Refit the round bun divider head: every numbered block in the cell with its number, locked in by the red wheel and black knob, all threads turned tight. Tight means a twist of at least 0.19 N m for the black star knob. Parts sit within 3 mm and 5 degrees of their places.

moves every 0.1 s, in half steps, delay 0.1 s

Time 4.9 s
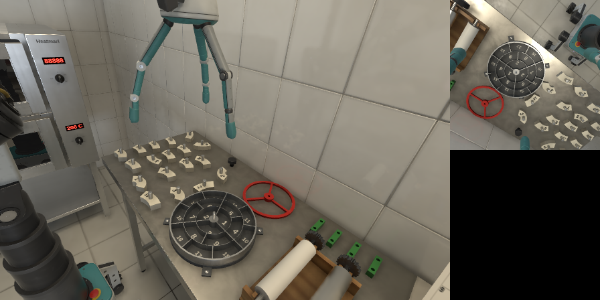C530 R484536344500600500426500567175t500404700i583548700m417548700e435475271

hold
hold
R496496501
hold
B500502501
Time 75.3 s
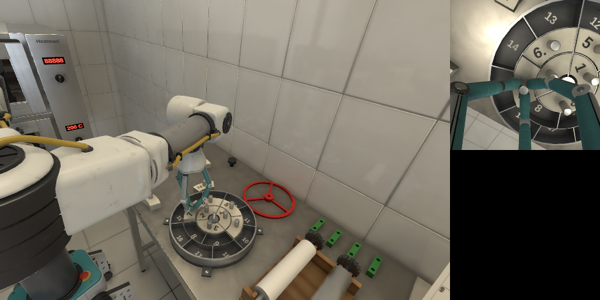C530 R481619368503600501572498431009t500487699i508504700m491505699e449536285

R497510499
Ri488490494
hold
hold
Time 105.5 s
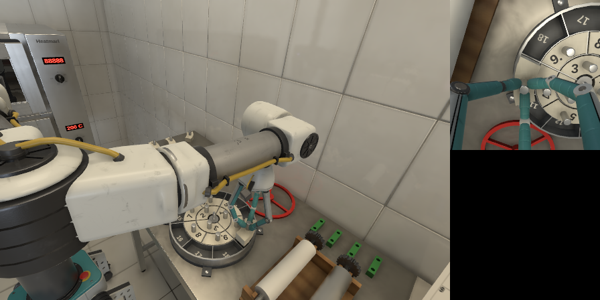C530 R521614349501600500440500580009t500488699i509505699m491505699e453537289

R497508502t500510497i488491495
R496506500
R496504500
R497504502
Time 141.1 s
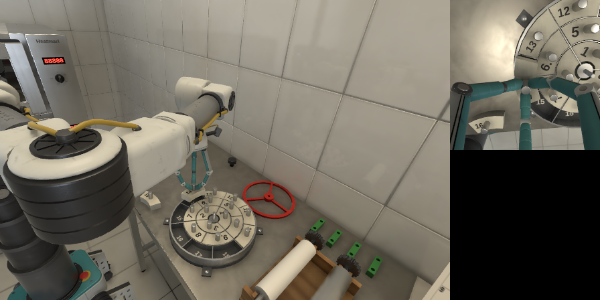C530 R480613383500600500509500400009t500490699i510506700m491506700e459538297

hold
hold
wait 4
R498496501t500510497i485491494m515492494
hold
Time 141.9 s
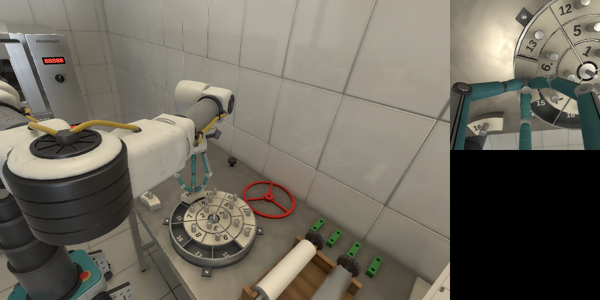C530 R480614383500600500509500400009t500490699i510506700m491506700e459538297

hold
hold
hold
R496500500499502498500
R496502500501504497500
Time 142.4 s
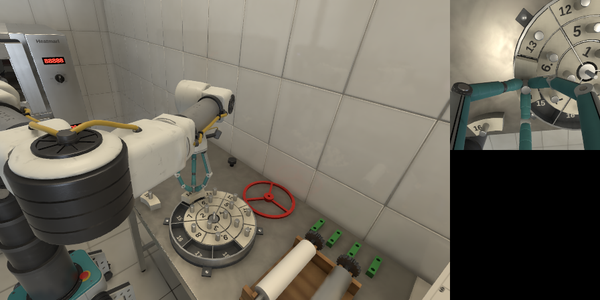C530 R480614383500600500508500400009t500490699i510506700m491506699e459538297

R496506500
R496506500
R497506499
R497506499
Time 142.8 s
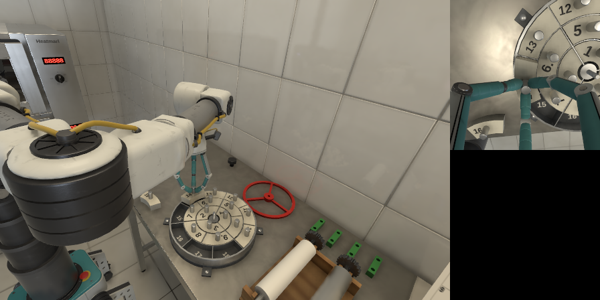C530 R480615384501600500507500400009t500490699i510506700m491506699e459538297

R497506499
R496506500
R496506500
R497510499
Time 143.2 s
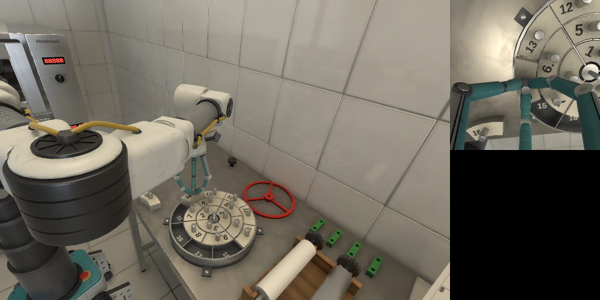C530 R480616383501600500507500400009t500490699i510506699m491506700e459538297

R498512501
R500516500
R500496500
R501492502t500508497i488491495
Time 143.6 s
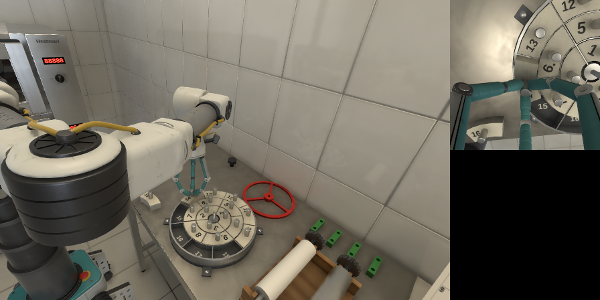C530 R479618383501600500507500400009t500491699i508506699m489507700e459538297

hold
Rt500509497m517491493
hold
hold
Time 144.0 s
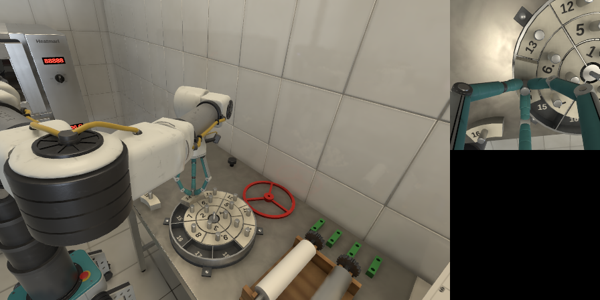C530 R480617383501600500507500400009t500490699i509505699m490506700e459538297

Rt500511496m515491494
R498500501
R498506501
R497510499
R496512500
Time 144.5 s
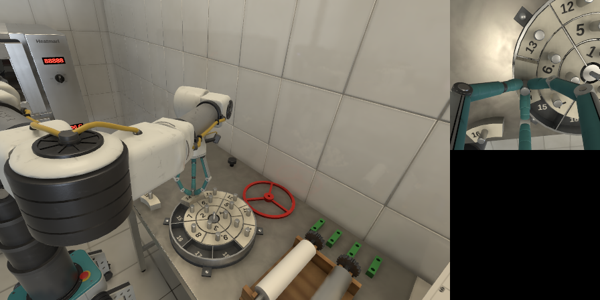C530 R480618383501600500507500400009t500490699i509505699m490506700e459538297

R496512500498502501500
R496512500
R498510501
hold
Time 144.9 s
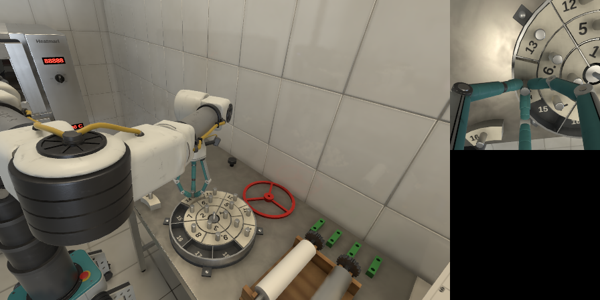C530 R480620383500600500506500400009t500490699i509505699m490506700e459538298

hold
R496498500
hold
hold
Rt500507498i492495497m509495497
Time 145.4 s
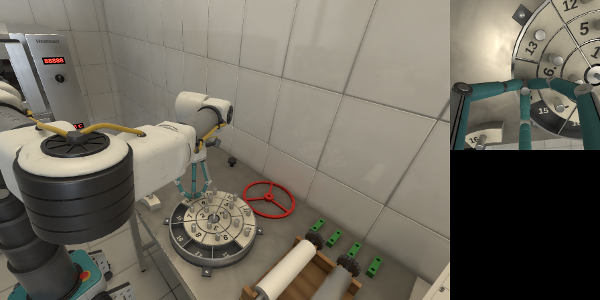C530 R480621383500600499506499400009t500490699i509505699m490506700e460539298

R496494500t500501500i499499500m502499500
R496480500t500499500i501500500m499500500
R496466500t500499500i501501500m499501500
R495450507502504499500t500498499i501501499m498501499
R493442520500510500500t500497500i502501500
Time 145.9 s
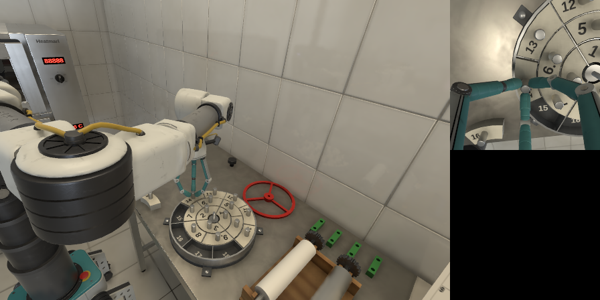C530 R480618384500600500506500400013t500488700i511507700m488507700e459538298

R489454550500522500500t500493500i506503500m494503500
R486472581500536500500t500491500i508504500m493504500
R480488615500554500500
R476496640500566500500
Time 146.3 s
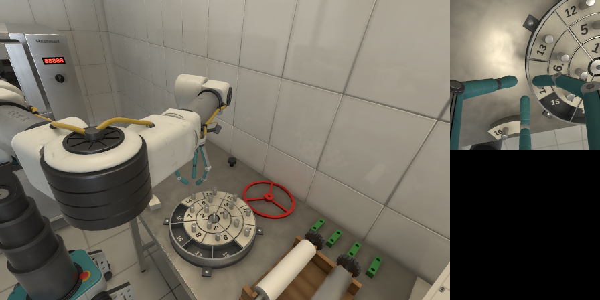C530 R479612392500600500492500400029t500479699i518510699m482511700e463539303

R472498654501574502500
R471498661502578499500e545522649
R471496664502578499500e534520651
R471496664502578499500e525514654
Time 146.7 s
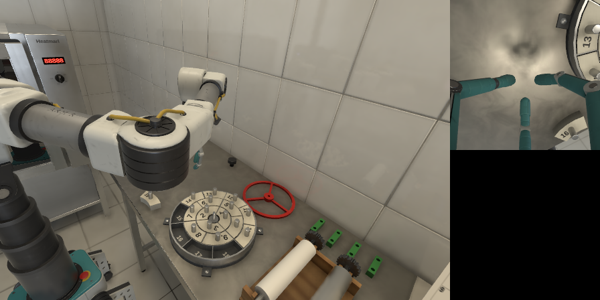C530 R475612417499600500453500412032t500478699i519511699m481512700e472545325

R471496664502578499500e513518653
R470498662502580499500e502516655
R470496662503580498500
R470498662503578498500
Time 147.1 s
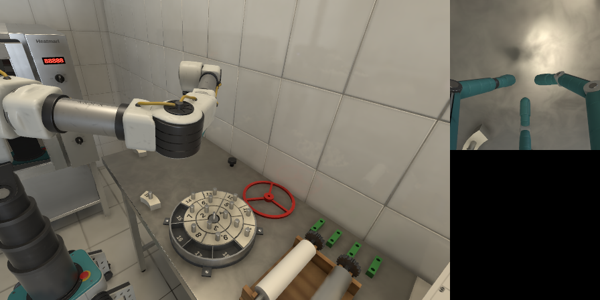C530 R471612443499600500420500440032t500478699i519511699m480512700e475547352

R470498662503578498500
R470498662503578498500
R470496662503578498500
R469496660503578498500
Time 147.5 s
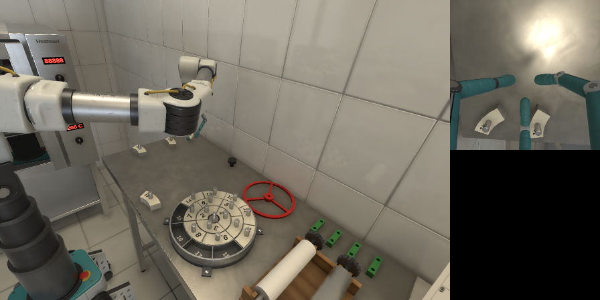C530 R467612470500600501402500480032t500478699i519511699m480512700e471548378

R471502652503574498500
R473510635502566496500
R480518603502550496500
R485522571502534496500
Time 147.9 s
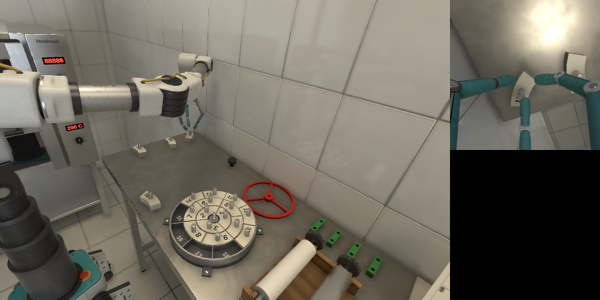C530 R463613495501600501402501520032t500478699i519511699m480512700e460547402

R491518537503520498500
R495510516
hold
hold
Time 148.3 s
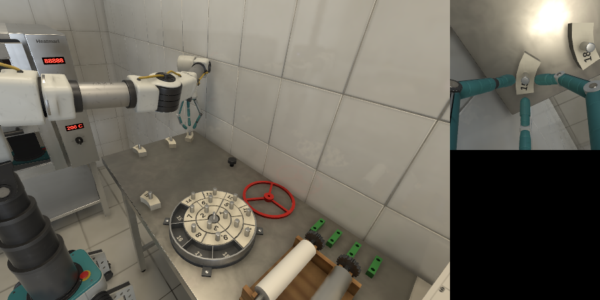C530 R462616501502600502405502532032t500478699i519511699m480512700e454547410

hold
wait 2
R496498498
hold
hold
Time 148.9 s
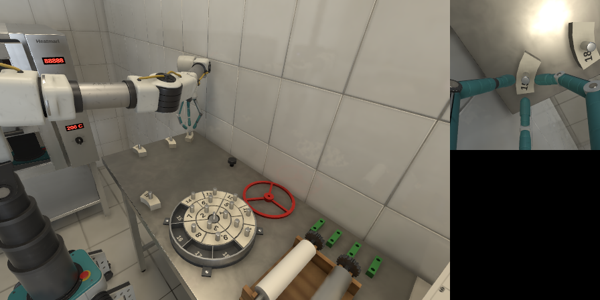C530 R462616501502600503405502532032t500478699i519511699m480512700e454548410

hold
R496508498t500502500i498499500m503498500
R496520498t500504500i496498500m504497500
R496534498t500504500m504497500
R497540499t500504500i496498500m505497500
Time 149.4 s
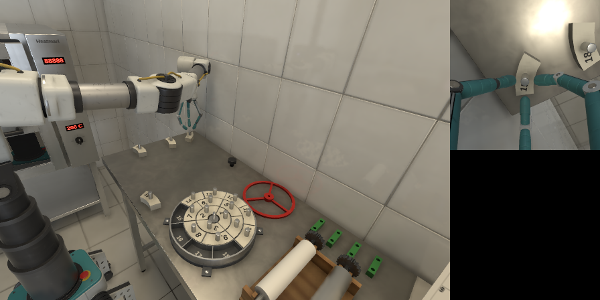C530 R461617501502600503405502532027t500480699i517510699m483510700e454548410

R497536499t500504500i496498500m505498500
R497526499t500504500i496498500m505498500
Rt500504500i496498500m505497500
Rt500504500i496498500m504497500
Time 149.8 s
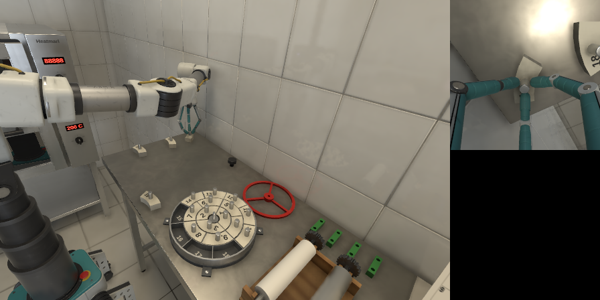C530 R462624501502600502405502532015t500485699i512507699m489507700e454551410

Rt500504500i496498500m501499499
Rt500502499i497498499m504497498
Rt500506498i493495497m510494496
Rt500507497i491494496m512493496
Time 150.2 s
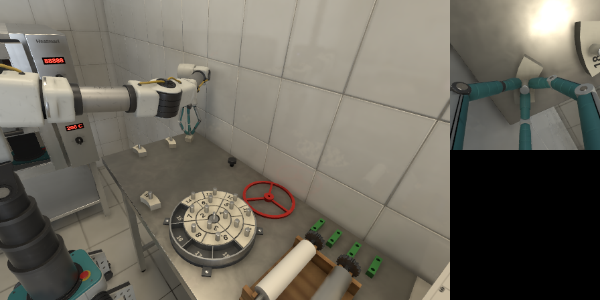C530 R462624501502600503405502532011t500488699i510506700m491506700e454552410

Rm510494496
hold
hold
R495480498
R496458498
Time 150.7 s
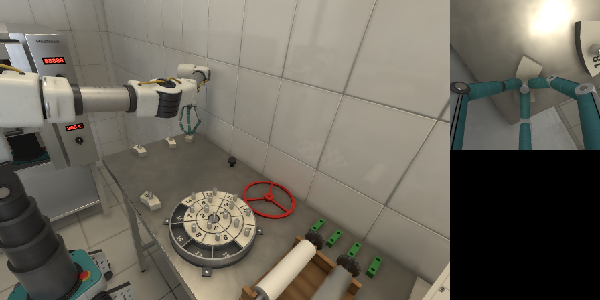C530 R462624501502600503405502532009t500488699i510506699m492505699e454552410

R496422493500496500500
R498396480500488500500
R502396451499470498500
R504414417500450500500t500508497i489494495m511493495
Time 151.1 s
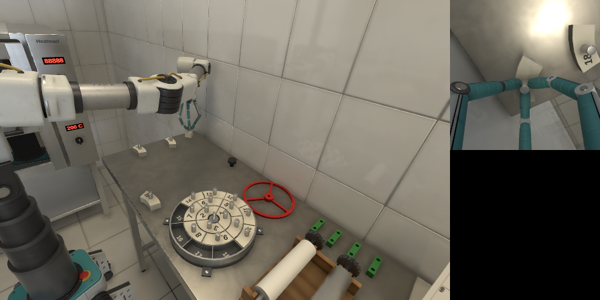C530 R461615500502600503405502530009t500488699i510506699m492505699e455547409

R507448379498426501500t500510497i487493495m512493495
R510472352498408501500m513492495
R511490333498396501500
R510494327498390501500
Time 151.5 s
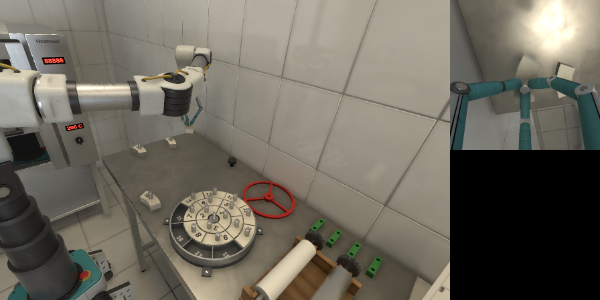C530 R463604484502600504400502495009t500488699i510506699m492505699e465544393

R509496325498390501500i487492494
R507498326498390501500
R509498325498390501500
R509496325498388501500
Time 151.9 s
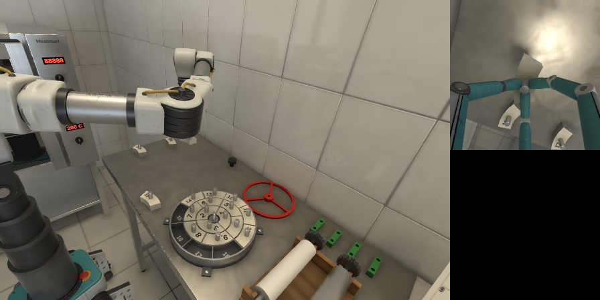C530 R465604456500600504421502438009t500488699i510506699m492505699e474545365

R509496325498388501500
R510496327498388501500
R508498328497388499500
R508496328497388499500
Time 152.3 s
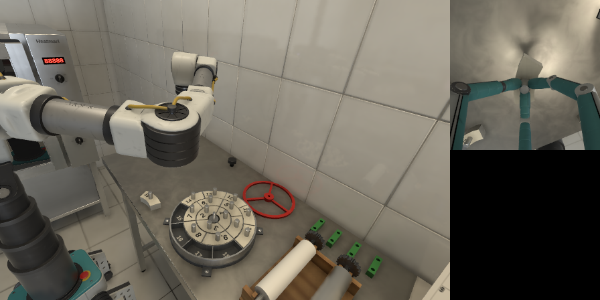C530 R467604427498600503472503404009t500488699i509506699m492505699e474545337

R508496328497390499500
R510496327497390502500
R508496328498390501500
R509496332498392501500
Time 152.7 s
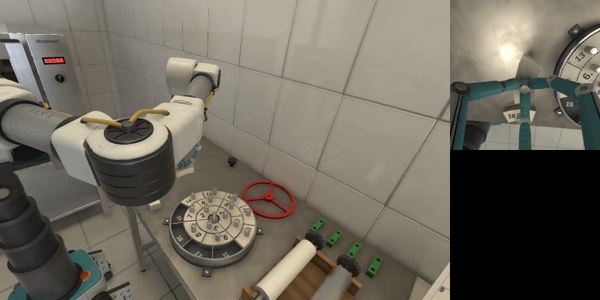C530 R469604399497600501533502406009t500488699i509506699m492505699e466540310

R507498349498402501500
R505504375498418501500e420468398
R502524414498442501500e440482430
R501542449498464501500
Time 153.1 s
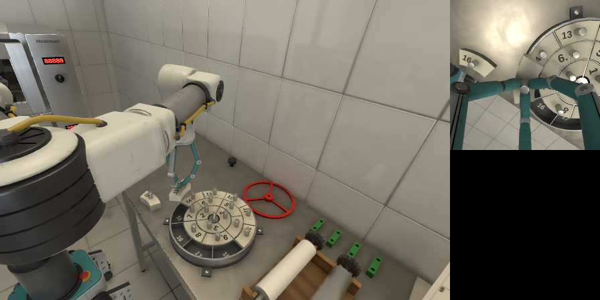C530 R471604373497600499578502438009t500488699i509506699m492505699e452534288

R500548475
R499544489
R498528497
hold
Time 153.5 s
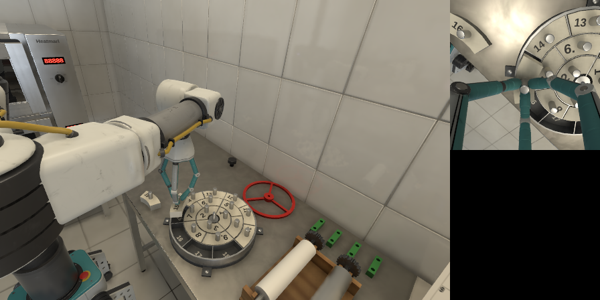C530 R471611367496600497587502451009t500488699i509506699m492505699e448533284

hold
hold
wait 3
R498496504
hold
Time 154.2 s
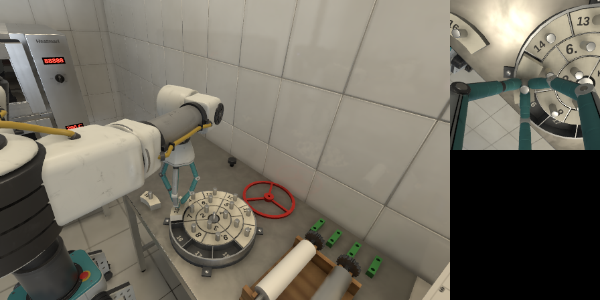C530 R471614366497600497587502451009t500488699i509506699m492505699e448533284

Ri488491495
hold
hold
R496498500502498499500
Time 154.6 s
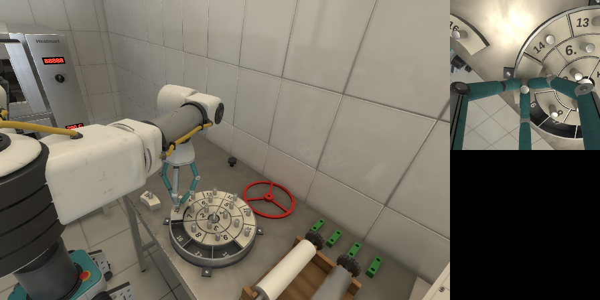C530 R472613367497600497587502451009t500488699i510505699m492505699e449533284

R496502500
R495506498499498498500
R497510499499498498500
R497510499
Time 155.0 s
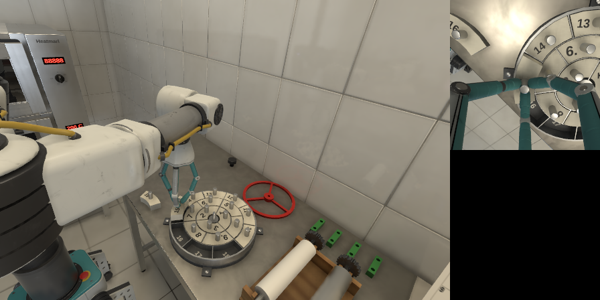C530 R471614367497600498587502451009t500488699i510505699m492505699e448533284

R497508499
R497506499
R497504499
R498506501
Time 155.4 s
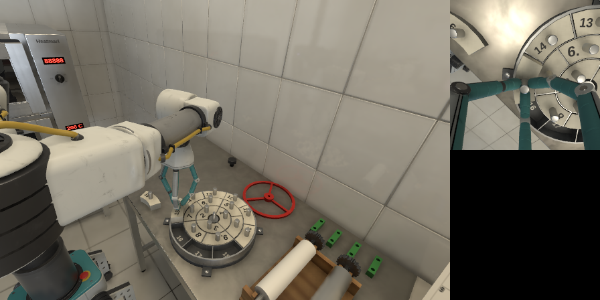C530 R471616367497600497588501452009t500488699i510505699m492505699e448533284

R497508502
R496510500
R496512500
R496512500
